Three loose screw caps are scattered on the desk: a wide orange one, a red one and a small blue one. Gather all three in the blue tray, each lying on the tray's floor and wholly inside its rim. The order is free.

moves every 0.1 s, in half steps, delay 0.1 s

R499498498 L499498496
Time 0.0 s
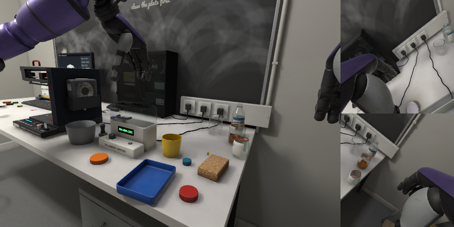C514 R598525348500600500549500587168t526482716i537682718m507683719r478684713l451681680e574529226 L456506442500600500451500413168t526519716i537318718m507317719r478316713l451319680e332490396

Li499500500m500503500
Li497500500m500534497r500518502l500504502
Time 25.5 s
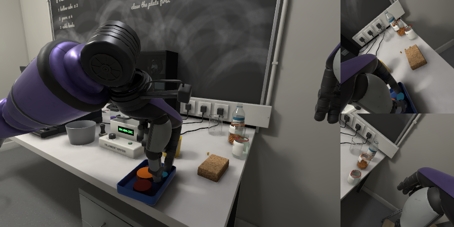C514 R598525348500600500549500587168t526482716i537682718m507683719r478684713l451681680e574529226 L496568357500600500460500408009t527442718i527392719m511421609r483425598l461427589e373538355

hold
Lt500491497i501508498
Lt500497499i500503499
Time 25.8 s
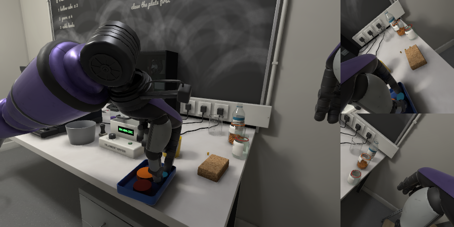C514 R598525348500600500549500587168t526482716i537682718m507683719r478684713l451681680e574529226 L496568357500600500460500408009t527442718i527392719m511421609r483425598l461427589e372538355

Lt500501500i500499500
Lt500502500i500498500
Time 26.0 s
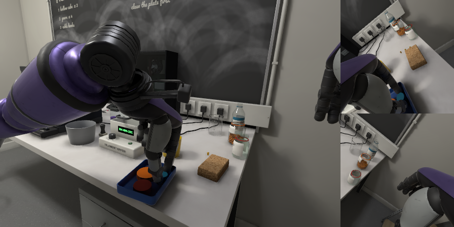C514 R598525348500600500549500587168t526482716i537682718m507683719r478684713l451681680e574529226 L496568357500600500460500408011t526443718i527391719m511421609r483425598l461427589e372538355

Lt500503500i500497500
Lt500504500i499497500
Lt500504500m500501502r500501502l500501502
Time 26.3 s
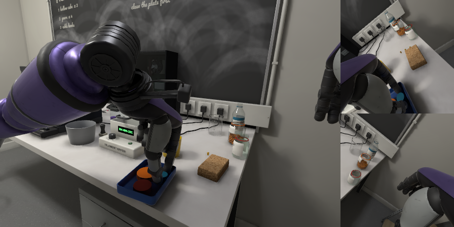C514 R598525348500600500549500587168t526482716i537682718m507683719r478684713l451681680e574529226 L496568357500600500460500408013t526445718i527389719m511421609r483425598l461427589e372538355

Lt500503500i500499500m500502508r500501503l501503506
L499496498r500503510l501502505
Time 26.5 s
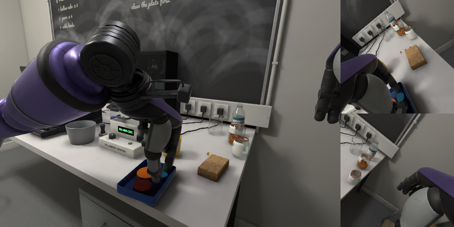C514 R598525348500600500549500587168t526482716i537682718m507683719r478684713l451681680e574529226 L496568357500600500460500408017t526448718i526387719m511422610r483425599l461427589e372538355

L499480498m500501512r500501507l502502509
L497460499m500500509r499500506e510482515
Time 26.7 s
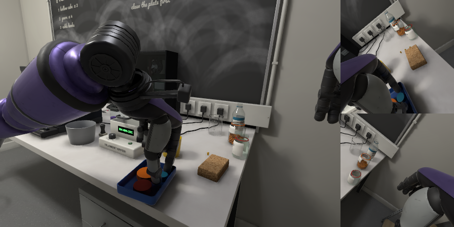C514 R598525348500600500549500587168t526482716i537682718m507683719r478684713l451681680e574529226 L496568357500600500460500408018t526449718i527386719m511424616r483427603l462430594e373538355

L492436501500512500500m500500508r500500503l501501507e502470532
L485422506500528500500r500500503l500500503e481448561
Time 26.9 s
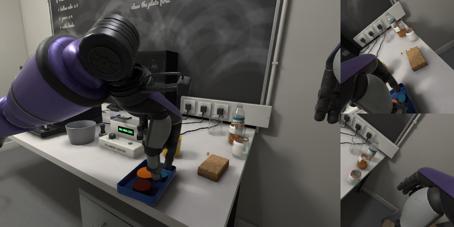C514 R598525348500600500549500587168t526482716i537682718m507683719r478684713l451681680e574529226 L496564357500600500460500408018t526449717i527386719m511424623r483427608l463431599e374536356

L470422516500538500500i499500500m500500504r500500504l500500503e449434584
L455430527498542501500m500500504r500500503l501501502e426444579
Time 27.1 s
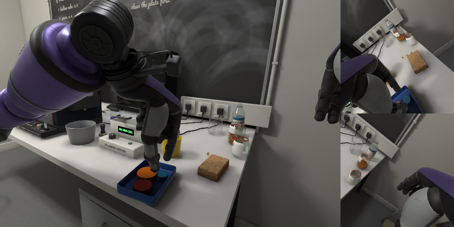C514 R598525348500600500549500587168t526482716i537682718m507683719r478684713l451681680e574529226 L495556358500600501451501413018t526449717i527386719m511424626r483427610l462431602e372531362

L442444532496544501500r500501503e406462563
L438454533496542500500i500501500m499499502e400472550
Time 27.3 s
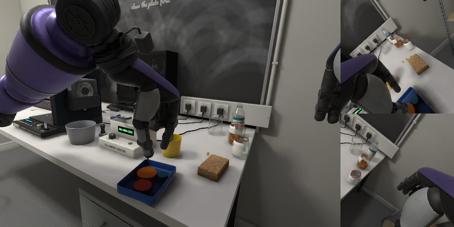C514 R598525348500600500549500587168t526482716i537682718m507683719r478684713l451681680e574529226 L489547361500600502434501425018t526449718i526386719m511425629r483428613l463432604e360523374

L446466528496532500500r500501502
L461480520497520499500i501501500m499499501r500501502
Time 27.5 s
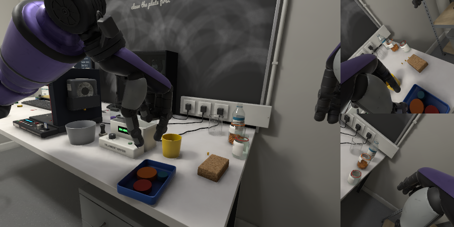C514 R598525348500600500549500587168t526482716i537682718m507683719r478684713l451681680e574529226 L484543364500600501426501433018t526449717i526386719m511424629r483428614l463432604e354521377

L480490508498508501500m499500501
L492496501
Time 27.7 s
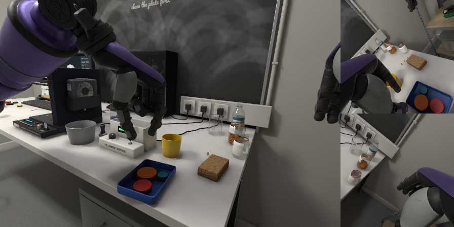C514 R598525348500600500549500587168t526482716i537682718m507683719r478684713l451681680e574529226 L479541367501600501420501441018t526449718i527386720m511424630r483429616l463432604e346519380

Lm499500500
hold
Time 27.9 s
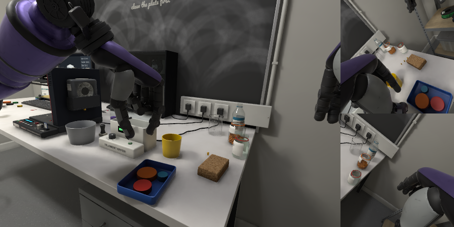C514 R598525348500600500549500587168t526482716i537682718m507683719r478684713l451681680e574529226 L479541367501600500419500441018t526449718i528386720m510424630r483429616l463432604e346519380

Li501500500m499500500
Lm499500500
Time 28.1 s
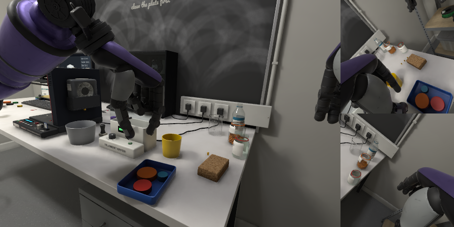C514 R598525348500600500549500587168t526482716i537682718m507683719r478684713l451681680e574529226 L479541367500600500420500440018t526449718i528386720m510424630r483429616l463432604e346519380

Lm498500500
Li501500500
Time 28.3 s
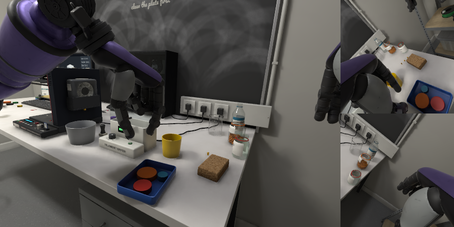C514 R598525348500600500550500587168t526482716i537682718m507683719r478684713l451681680e574529226 L479541367500600500420500440018t526449718i529386720m509424630r483429616l463432604e346519380

Li501500500
Li502500500m499500500
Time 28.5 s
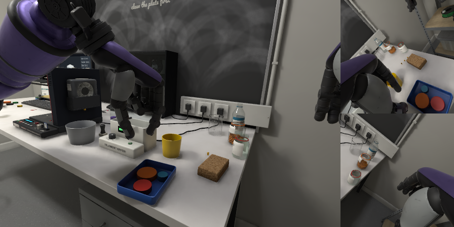C514 R598525348500600500549500587168t526482716i537682718m507683719r478684713l451681680e574529226 L479541367500600500420500440018t526449718i530387720m508424630r483429616l463432604e346519380

Lm499500500
Lm499500500
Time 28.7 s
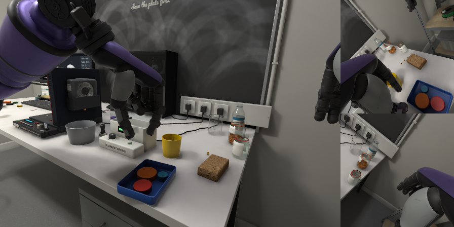C514 R598525348500600500549500587168t526482716i537682718m507683719r478684713l451681680e574529226 L479541367500600500420500440018t526449718i531387720m508424630r483429616l463432604e346519380

Lm499500500
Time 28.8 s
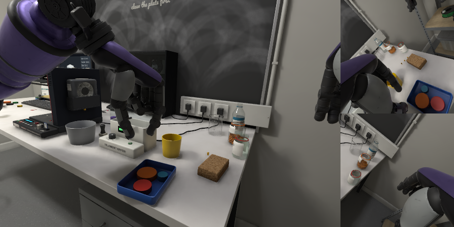C514 R598525348500600500549500587168t526482716i537682718m507683719r478684713l451681680e574529226 L479541367500600500420500440017t526449718i532387720m507424630r483429616l463432604e346519380

Li500499500m499500500
Li501499500m499500500
Lm499500500
Lm498500500
hold
Li501500500
Lm499500500
Lm498500500
Li500499500
Li500499500
Li500499500
Lm499500500
done
